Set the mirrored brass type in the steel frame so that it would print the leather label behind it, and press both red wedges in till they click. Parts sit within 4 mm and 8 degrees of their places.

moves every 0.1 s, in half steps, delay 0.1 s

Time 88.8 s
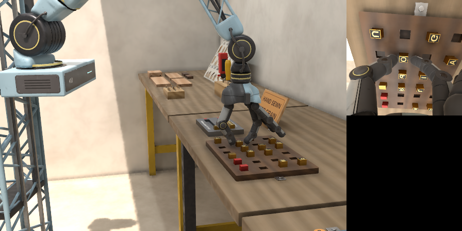C513 R551592561500600500598500519024t500475676i530625657m500523678r470625657e484429570

Rt500505500m500495500
Rt500501500m500499500
Rt500503499i500498502m500495498r500498502
Rt500506497i500494505m500491496r500494505
R500502500t500507497i500493506m500489496r500493506
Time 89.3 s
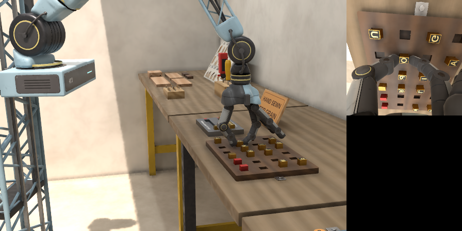C513 R551592561500600500598500519017t500478676i530624658m500518678r470624658e484429570

R500490500i500493506r500493506
R500476503t500507498i500492506m500489496r500492506
R496464511i500492506r500492506
R494460525i500492506r500492506
R489468546i500492505r500492505
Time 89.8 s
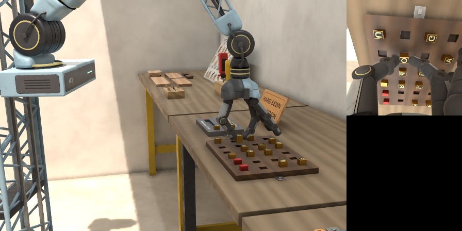C513 R550587563500600500598500519015t500479675i530612667m500518678r470612667e482426571

R486480565
R481490587i500497502r500498501
R479494598i500496502r500496502
R475498606r500495503
R477500605
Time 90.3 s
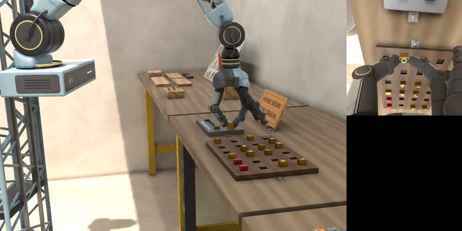C513 R545582587500600500598500519015t500479675i530603673m500518678r470603673e477419586

R477502605i500497501r500496502
R474504602i500496502r500498501
R479506591
R482508576i500496502r500499500
R488514554
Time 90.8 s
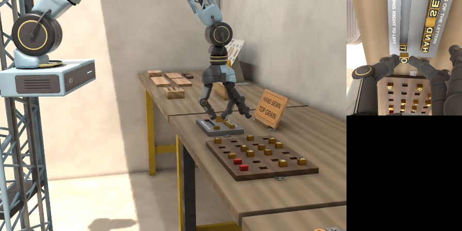C513 R539583610500600500598500519015t500479675i530598675m500518678r470600675e476418599

R492520533
R497528512i500498500r500497501
R500530500
R502522496
hold
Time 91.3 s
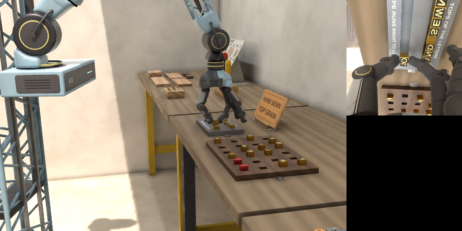C513 R537589616500600500598500519015t500479675i530595676m500518678r470596676e479421604

hold
hold
R499502498
R498506497
R498510497
R499512498
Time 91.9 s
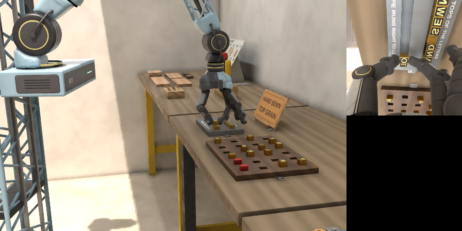C513 R537590616500600500598500519015t500479675i530595676m500518678r470596676e479421604

R502510499
R502508499
R500506497
R499504496
R500504497t500503499m500494498
